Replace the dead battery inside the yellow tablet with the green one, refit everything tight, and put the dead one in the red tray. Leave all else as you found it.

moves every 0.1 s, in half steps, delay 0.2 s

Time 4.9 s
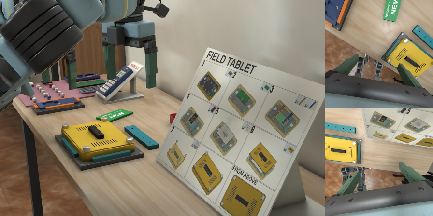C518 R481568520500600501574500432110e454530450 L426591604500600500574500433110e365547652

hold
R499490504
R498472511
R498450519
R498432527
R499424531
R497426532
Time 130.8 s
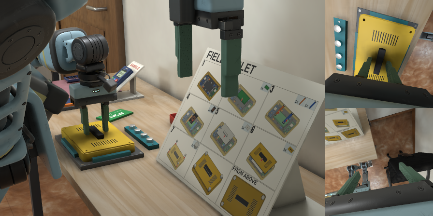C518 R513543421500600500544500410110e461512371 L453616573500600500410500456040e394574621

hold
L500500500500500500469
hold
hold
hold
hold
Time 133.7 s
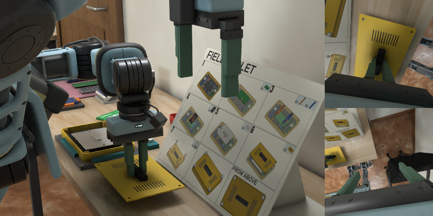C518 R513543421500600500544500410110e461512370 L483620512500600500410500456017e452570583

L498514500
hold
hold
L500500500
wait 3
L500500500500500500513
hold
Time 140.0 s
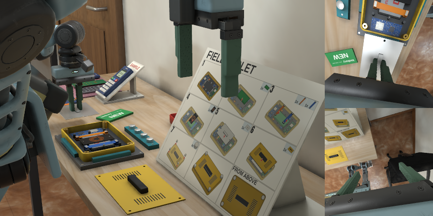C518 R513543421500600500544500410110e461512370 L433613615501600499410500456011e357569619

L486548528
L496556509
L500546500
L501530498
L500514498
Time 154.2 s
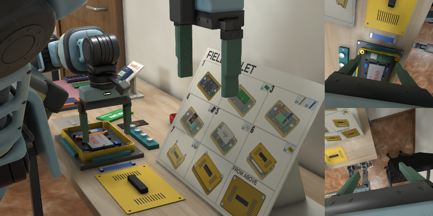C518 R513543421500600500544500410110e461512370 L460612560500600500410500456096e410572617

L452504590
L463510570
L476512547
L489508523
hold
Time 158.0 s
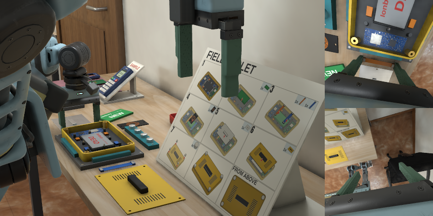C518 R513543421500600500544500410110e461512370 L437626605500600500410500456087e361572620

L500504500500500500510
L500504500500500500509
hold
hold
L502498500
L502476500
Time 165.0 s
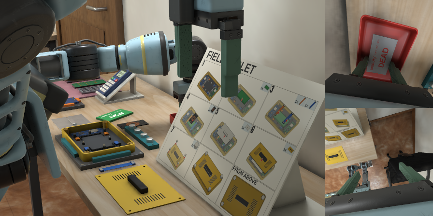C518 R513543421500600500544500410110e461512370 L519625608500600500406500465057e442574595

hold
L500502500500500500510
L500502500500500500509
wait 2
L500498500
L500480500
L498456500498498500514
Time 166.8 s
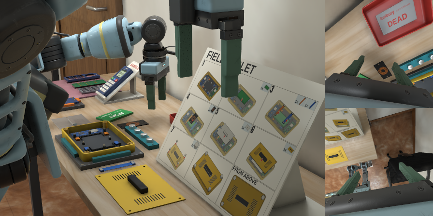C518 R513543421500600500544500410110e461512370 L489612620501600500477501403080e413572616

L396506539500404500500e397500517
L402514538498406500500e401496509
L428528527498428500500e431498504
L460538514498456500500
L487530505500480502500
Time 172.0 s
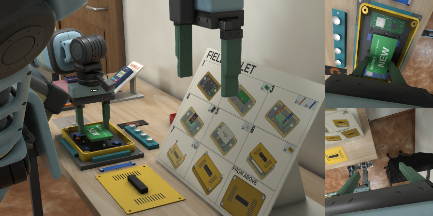C518 R513543421500600500544500410110e461512371 L452616577500600500410500456057e390576622

L500508500
L500510500
L500510500
L500510500
L500508500
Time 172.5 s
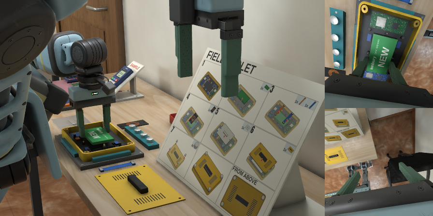C518 R513543421500600500544500410110e461512371 L452619577500600500410500456057e390577622

L500508498
L500510498
L500510500
L500510500
L500512500
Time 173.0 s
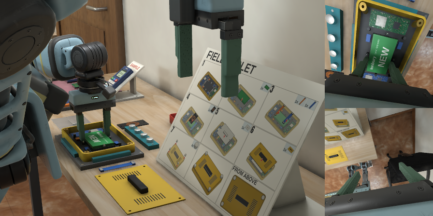C518 R513543421500600500544500410110e461512371 L452621577500600500410500456057e390578621

L500510500
L500500500
hold
hold
hold
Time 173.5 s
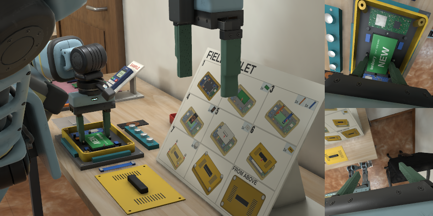C518 R513543421500600500544500410110e461512371 L452622577500600500410500456057e389578621

hold
L500500500500500500500
L500500500500500500510
L500500500500500500509
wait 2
L500488500
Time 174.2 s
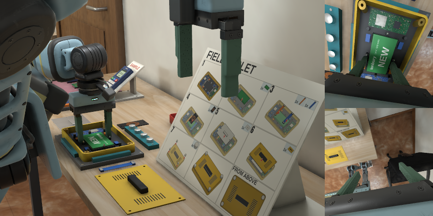C518 R513543421500600500544500410110e461512371 L452622577500600500410500456066e389578622

L500466500
L494454516500500500531
L478458544
L463470570
L455486587
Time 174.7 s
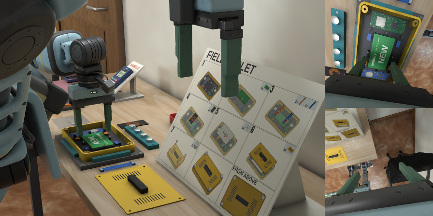C518 R513543421500600500544500410110e461512371 L451616578500600500410500456073e389576622

L452502592
L456512589
L465524568
L478538538
L491536514
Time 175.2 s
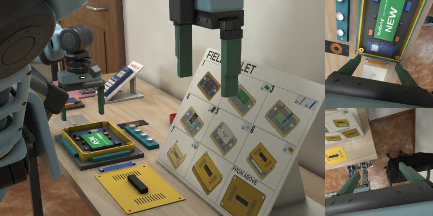C518 R513543421500600500544500410110e461512371 L440613600500600499410500456097e367572621

hold
hold
hold
hold
hold
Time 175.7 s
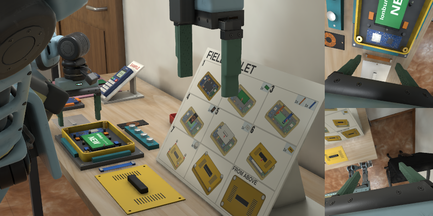C518 R513543421500600500544500410110e461512371 L437619605500600500410500456097e362572620

L502500500
hold
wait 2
L500510500
L500522500
L500526500
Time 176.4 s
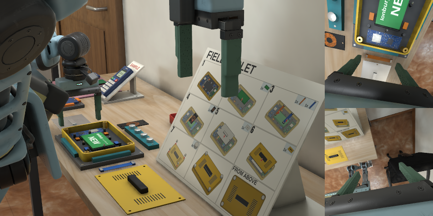C518 R513543421500600500544500410110e461512371 L438620605500600500410500456097e362573620

L500524500
L500520500
L500516500
hold
hold
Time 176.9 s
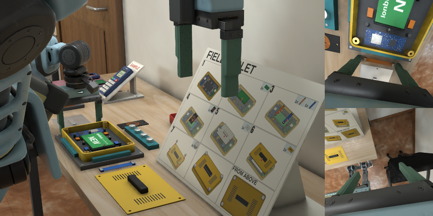C518 R513543421500600500544500410110e461512371 L438626605500600500410500456097e362574620

L500500500
L500500500500500500481
hold
hold
hold
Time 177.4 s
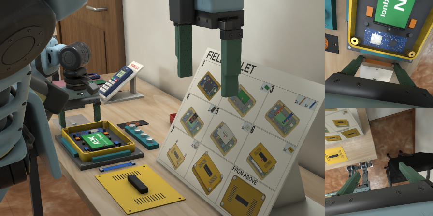C518 R513543421500600500544500410110e461512371 L438626605500600500410500456087e362574620

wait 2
L500484500
L500466500
L500450500
L501442498
L510448483
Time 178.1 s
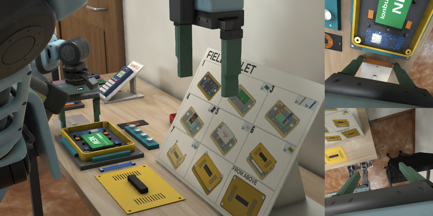C518 R513543421500600500544500410110e461512371 L438622605500600500410500456087e362573620

L520464464e535494508
L531482439e556496509
L539494423
L541504420
L537512430
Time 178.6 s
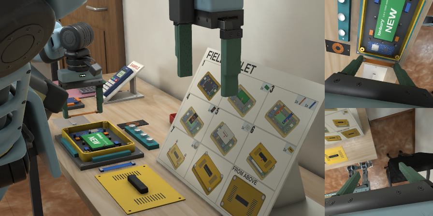C518 R513543421500600500544500410110e461512370 L443611595500600500410500456087e369572621

L525522451
L512526474
L504518491
hold
L500502500
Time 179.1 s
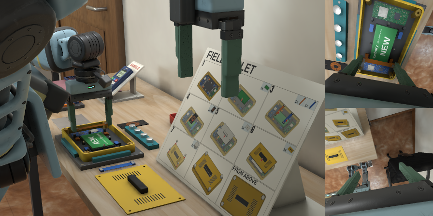C518 R513543421500600500544500410110e461512370 L449616582500600500410500456087e385575622

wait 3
L500500498
L500504498
L500508498
L500510500
L500510500
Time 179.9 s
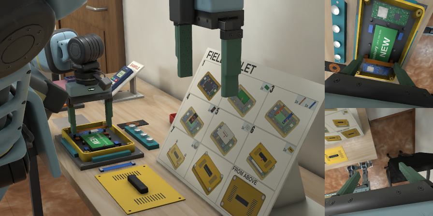C518 R513543421500600500544500410110e461512370 L449617582500600500410500456087e385576622

L500510500
L500510500
L500512500
L500512500
L500510500
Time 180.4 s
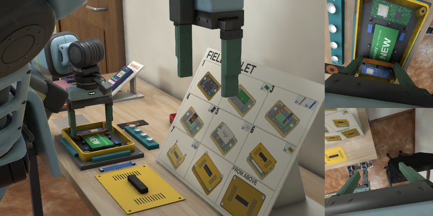C518 R513543421500600500544500410110e461512370 L449620582500600500410500456087e384577622

L500512500
L500516500
L500518500
hold
L500500500
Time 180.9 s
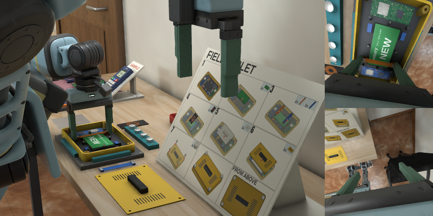C518 R513543421500600500544500410110e461512370 L449621582500600500410500456087e384578622

hold
hold
hold
hold
hold
L500500500500500500510
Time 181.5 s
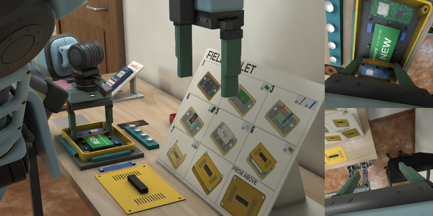C518 R513543421500600500544500410110e461512370 L449621582500600500410500456087e384578622

L500500500500500500509
hold
hold
L500490498
L501470496
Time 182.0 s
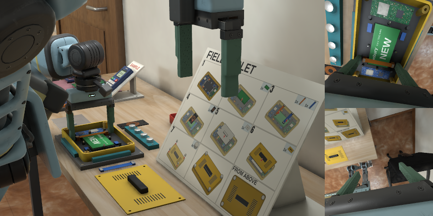C518 R513543421500600500544500410110e461512370 L449621582500600500410500456096e384578622

L510458481
L526462453
L540474425
L546488411e606492481
L549496404e610480471
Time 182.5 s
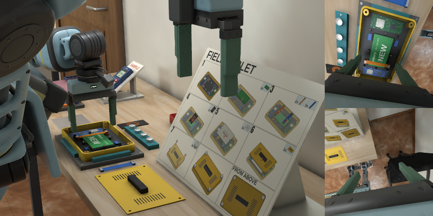C518 R513543421500600500544500410110e461512370 L453613574500600500410500456096e391576621

L548500402e612484461
L549504404e606496454
L548512408e598504448
L538522425
L520536456
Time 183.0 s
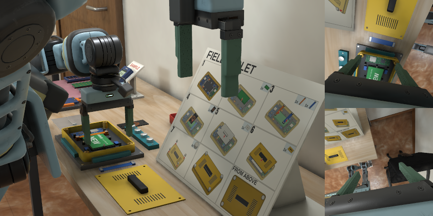C518 R513543421500600500544500410110e461511370 L465613549499600500410500456096e420574612

L508536482
L503520495
hold
hold
L500510500500502498500
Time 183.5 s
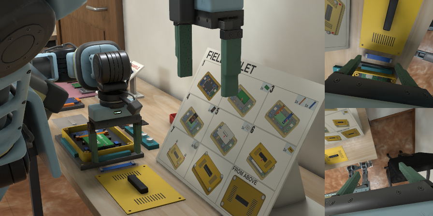C518 R513543421500600500544500410110e461512370 L470619540499600500410500456096e431578605

L500522500
L498526500
L500524500
L500520500
L500516500
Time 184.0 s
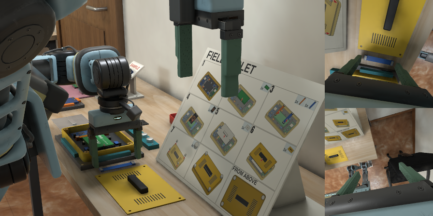C518 R513543421500600500544500410110e461512370 L470624540500600500410500456096e430580606

hold
hold
L500500500500500500482
hold
hold
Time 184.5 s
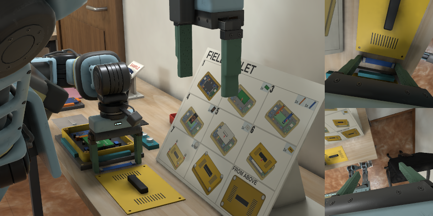C518 R513543421500600500544500410110e461512370 L470626540500600500410500457096e429582606

hold
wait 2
L500484500
L500466500
L500448500
L499442502e504460501
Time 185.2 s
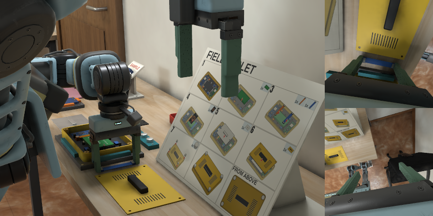C518 R513543421500600500544500410110e461512370 L470625540500600500410500457087e430581606

L490450519e485452514
L481466540e461456528
L470482563e436474540
L461492577e420492542
L459502580e409502542
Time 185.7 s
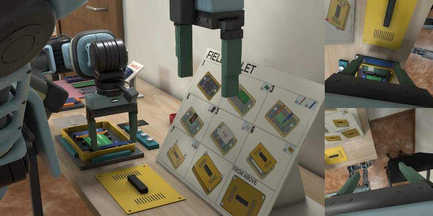C518 R513543421500600500544500410110e461512370 L468613544501600500410500457087e426571609

L462512573
L475522549500498502500
L488526526
L496520509
hold
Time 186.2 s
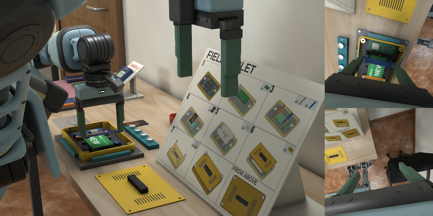C518 R513543421500600500544500410110e461512370 L459614563500600499410500456087e406571618

hold
hold
L500502500
L500504498502502500500
L500508498
L500510498
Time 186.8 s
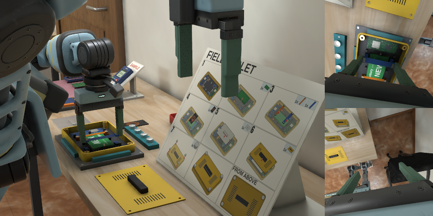C518 R513543421500600500544500410110e461512370 L458617564500600500410500456087e404573619

L500510498
L500510500
L500512500
L500512500
L500510500
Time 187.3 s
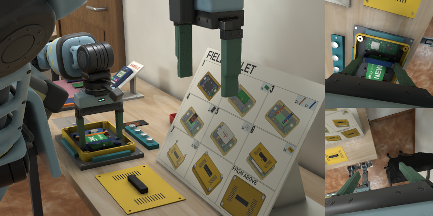C518 R513543421500600500544500410110e461512370 L458619564500600501410500457087e405574619

L500510500
L500512500
L500518500498500500500
hold
L500500502500500500500
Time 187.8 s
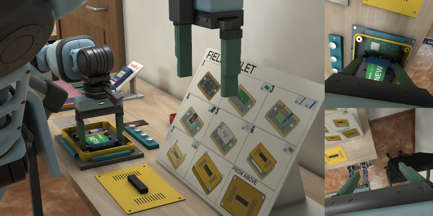C518 R513543421500600500544500410110e461511370 L458621564500600501410501457087e404575619

L500502500
hold
hold
hold
hold
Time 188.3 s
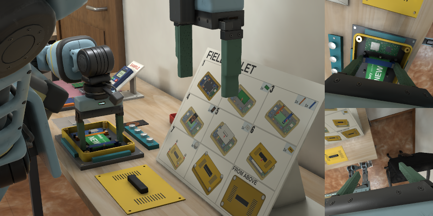C518 R513543421500600500544500410110e461512370 L458621564501600500410501457087e404575619

L500502500500500500510
L500502500500500500509
L500500500
L500486502
L501464504
L508458523
